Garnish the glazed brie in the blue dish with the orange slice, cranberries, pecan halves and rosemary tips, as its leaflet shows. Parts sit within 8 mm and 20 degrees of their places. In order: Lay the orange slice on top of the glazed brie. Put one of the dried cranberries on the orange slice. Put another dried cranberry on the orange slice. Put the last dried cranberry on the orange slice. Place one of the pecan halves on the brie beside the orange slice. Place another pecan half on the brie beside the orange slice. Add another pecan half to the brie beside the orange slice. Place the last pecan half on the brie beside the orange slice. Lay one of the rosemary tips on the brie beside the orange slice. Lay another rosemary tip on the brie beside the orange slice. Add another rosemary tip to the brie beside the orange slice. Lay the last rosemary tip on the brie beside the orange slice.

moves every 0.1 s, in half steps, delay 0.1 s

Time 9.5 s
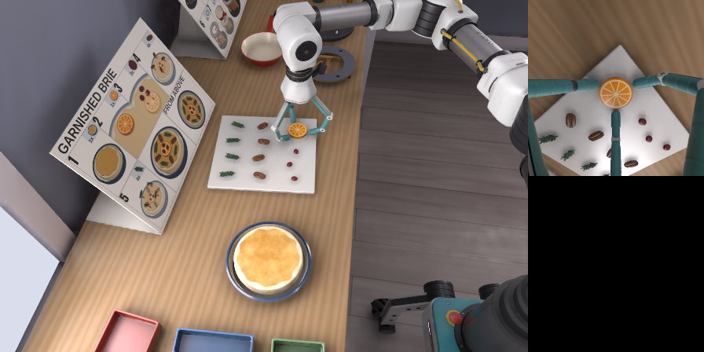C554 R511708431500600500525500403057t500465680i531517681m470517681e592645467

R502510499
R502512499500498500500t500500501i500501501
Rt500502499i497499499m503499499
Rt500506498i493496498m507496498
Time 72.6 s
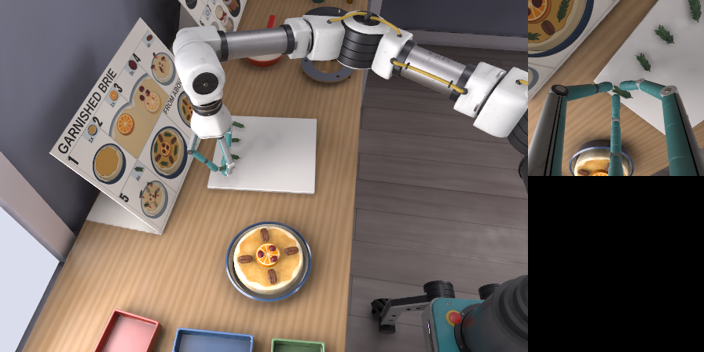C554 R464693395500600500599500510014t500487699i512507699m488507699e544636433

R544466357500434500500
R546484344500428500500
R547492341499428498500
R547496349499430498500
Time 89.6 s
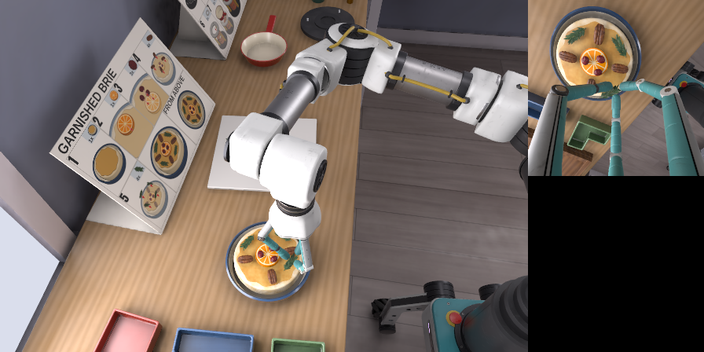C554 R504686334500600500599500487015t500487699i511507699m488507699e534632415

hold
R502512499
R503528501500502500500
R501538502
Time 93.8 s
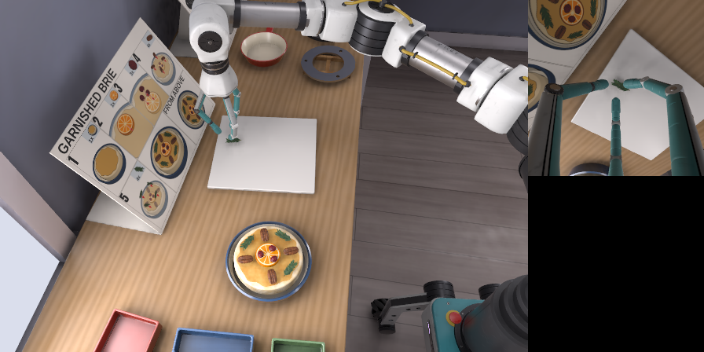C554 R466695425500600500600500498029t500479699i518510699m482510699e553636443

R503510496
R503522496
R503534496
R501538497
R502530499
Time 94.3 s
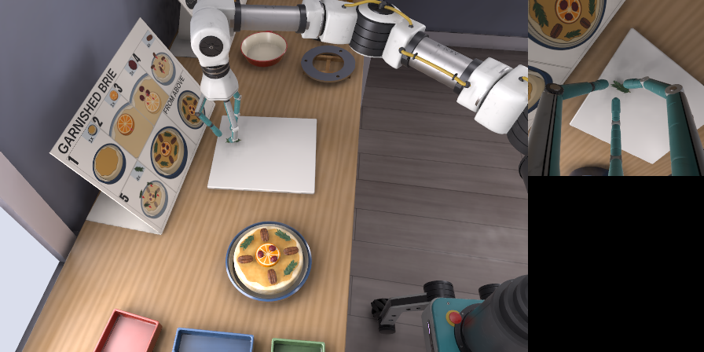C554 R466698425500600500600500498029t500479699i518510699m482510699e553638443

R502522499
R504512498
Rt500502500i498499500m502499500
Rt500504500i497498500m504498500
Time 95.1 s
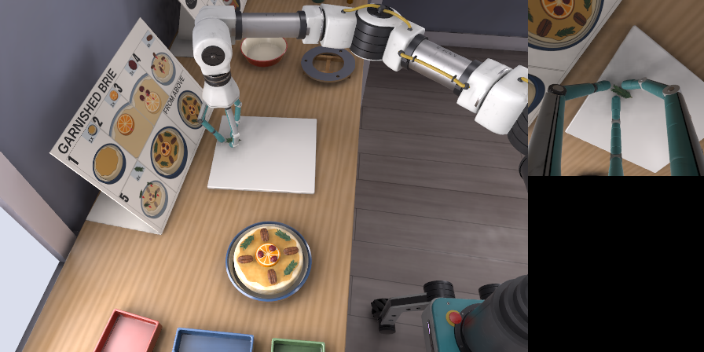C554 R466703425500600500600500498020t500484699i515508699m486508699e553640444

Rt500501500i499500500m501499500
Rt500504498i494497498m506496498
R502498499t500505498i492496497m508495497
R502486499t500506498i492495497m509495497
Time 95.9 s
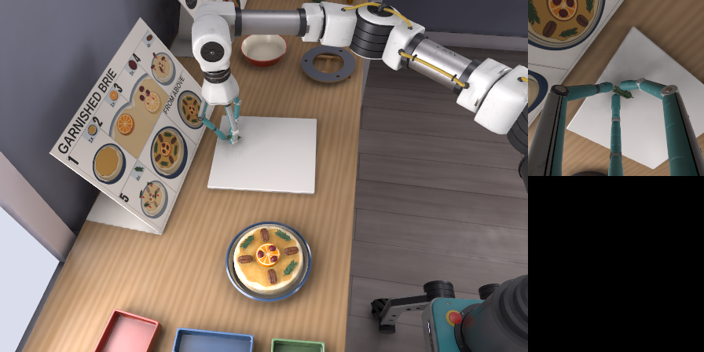C554 R466700425500600500600500499013t500488698i513506698m489506699e553639443

R521426409502436499500
R528446374502410499500
R533466349502392499500
R537484335499382498500
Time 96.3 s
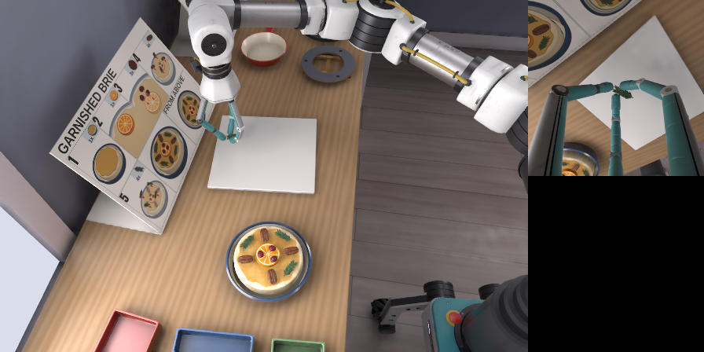C554 R468688412499600501595500530013t500488698i512507699m488507699e551633441

R537492331499378498500
R539496330499376498500
R538498328499376498500
R538498328499376498500
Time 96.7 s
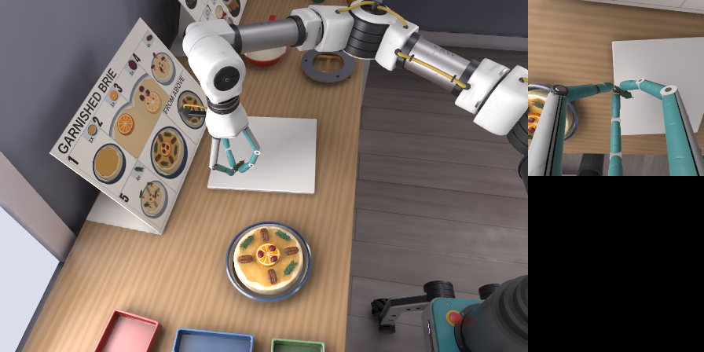C554 R474686385500600501554499584013t500488698i512507699m488507699e546633434

R538498328499376498500
R539498330497376499500
R537498331498378501500
R537498338498384501500t500503499i492497497m509497497
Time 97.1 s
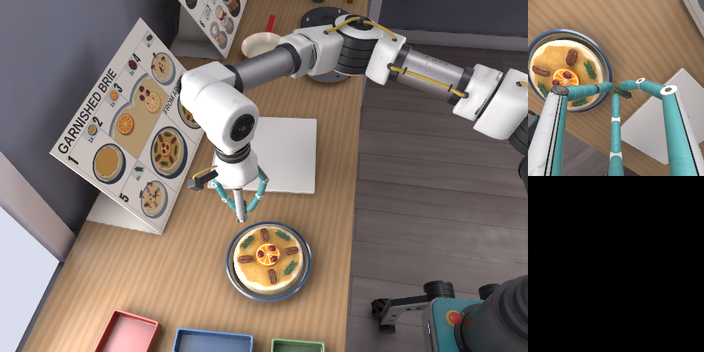C554 R480687357500600501486499599013t500488698i512507699m488507699e537633422

R534498350500392500500
R528498383499416498500
R519498418499440498500
R511498456498466501500
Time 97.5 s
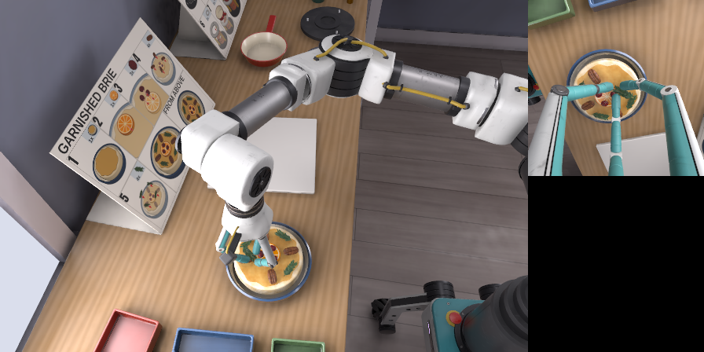C554 R485687332500600501431499572013t500488698i512507699m489507699e530632406

hold
R504498494498496501500
hold
hold
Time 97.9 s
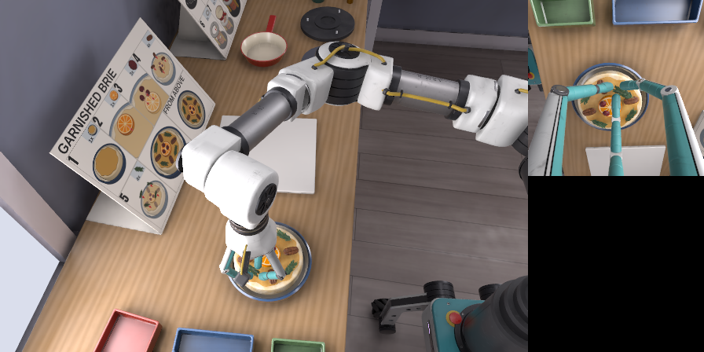C554 R486687326500600500421500561013t500488698i512507699m489507699e529632402

R504512498500504500500
R504528498500506500500e499510503
R505540497500506500500
R503538496500506500500
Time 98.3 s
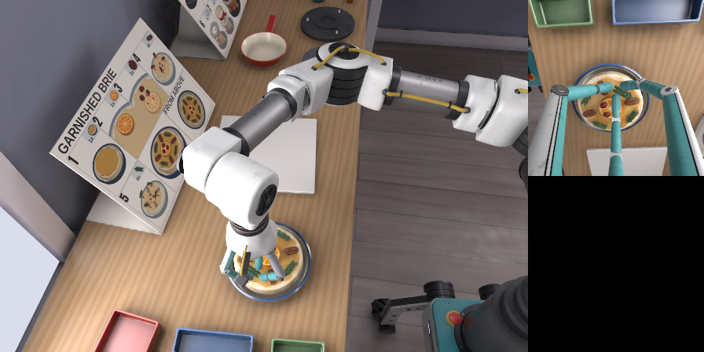C554 R486689326500600500422500562013t500488698i512507699m489507699e529633403

R504528498
R503516496t500502500i493498498m507498498
Rt500501500i498499499m502499499
Rt500499500i501500500m499500500
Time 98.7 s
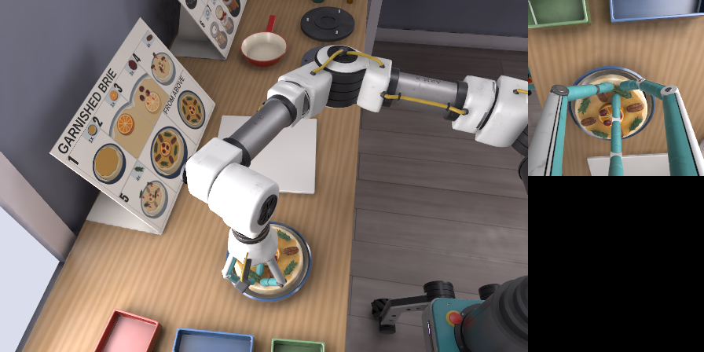C554 R486694326500600500423500564013t500488698i512507699m489507699e529635404

R502500499i501501500m499501500
Rt500498500i501501500m498501500
Rt500497500i502501500m498502500
Ri502502500m497502500
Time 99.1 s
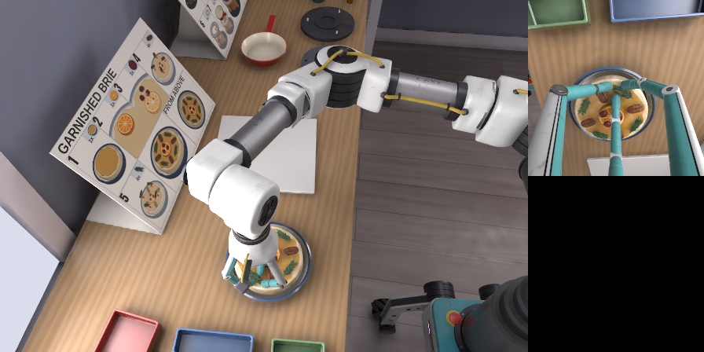C554 R487694326500600500423500564017t500487699i514507699m487507699e529635404

hold
R501496497
R501488497
R501476497i501501500
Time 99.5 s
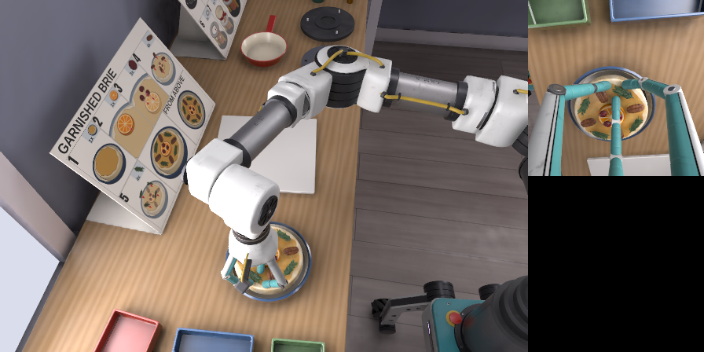C554 R486694326500600500423500564022t500484699i516509699m485509699e529636404

R503454496t500499500
R504434498t500498501i500500501m499501501
R506416508t500498501
R510406524t500495501i503502501m497502501e513436513
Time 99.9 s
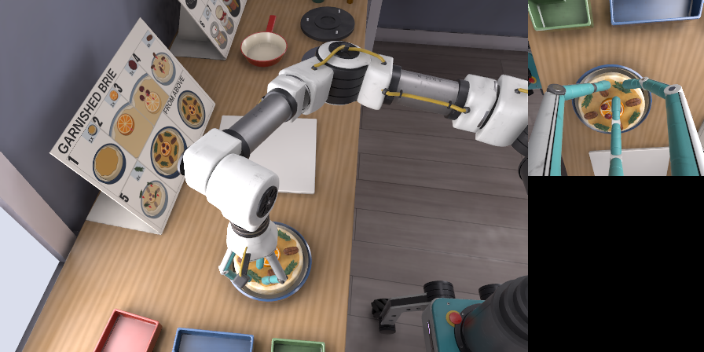C554 R487687326500600500423500564024t500482699i517509699m484510699e529633403

R516400550t500490500i508505500m492504500e528418537
R524400573t500486500i512507500m488507500e541414558
R529406588t500484500i514508500m486508500e550422571
R530418590t500484500i515508500m485509500e552434572
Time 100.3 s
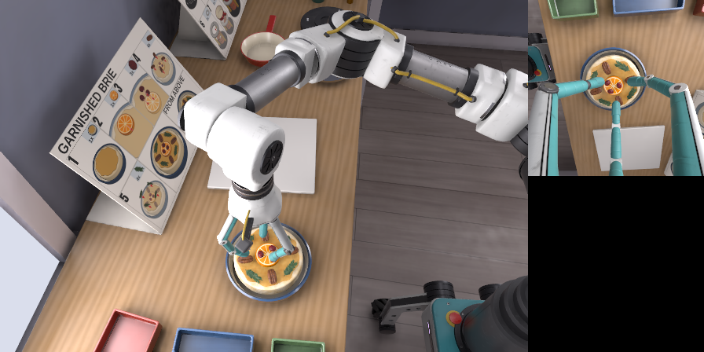C554 R489671335500600500423500564048t500469700i526515700m474515700e533620408

R525440575t500483500i515509500m485509500
R517458552t500483500i515509500m485509500
R510476529t500483500i515509500m485508500
Rt500487500i512507500m488507500
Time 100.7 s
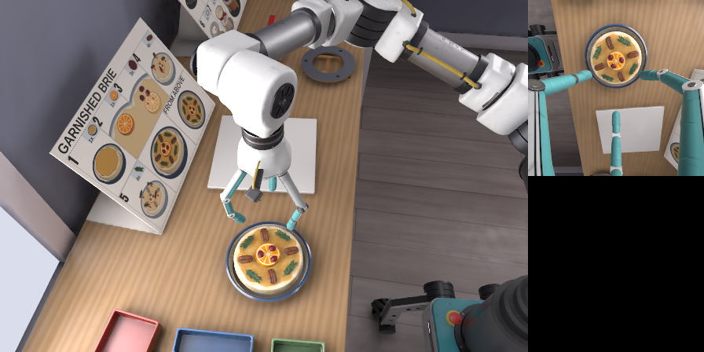C554 R493662347500600500423500564093t500446700i546526700m454527700e540611419

hold
hold
R503498496
hold
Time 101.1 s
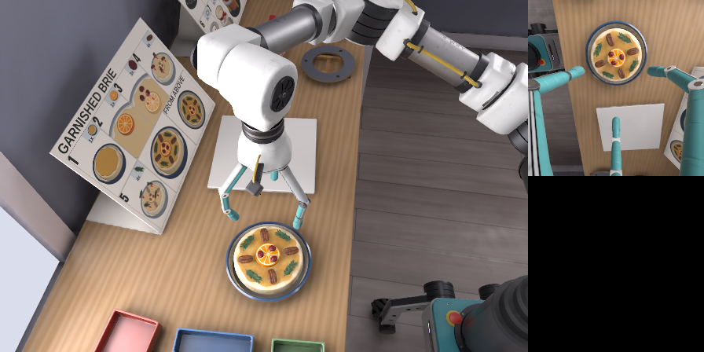C554 R493661348500600500423500564114t500436700i555532700m445532700e541611419

hold
hold
hold
hold
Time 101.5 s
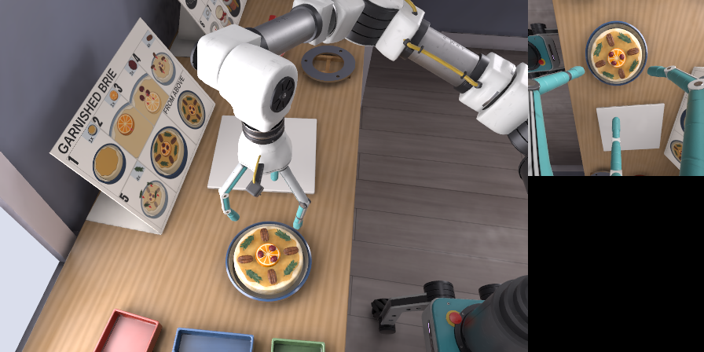C554 R493661348500600500423500564114t500436700i555532700m445532700e541611419

hold
hold
hold
hold
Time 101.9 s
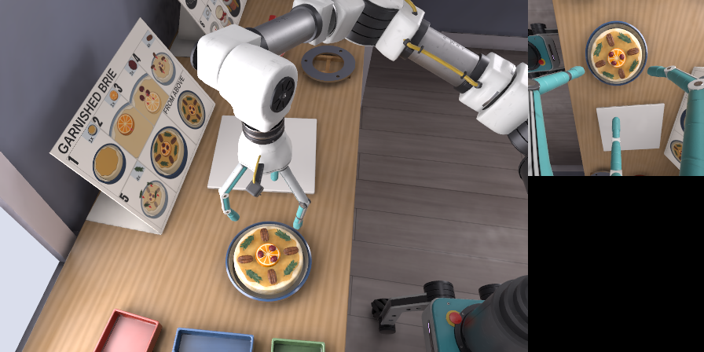C554 R493661348500600500423500564114t500436700i555532700m445532700e541611419

done
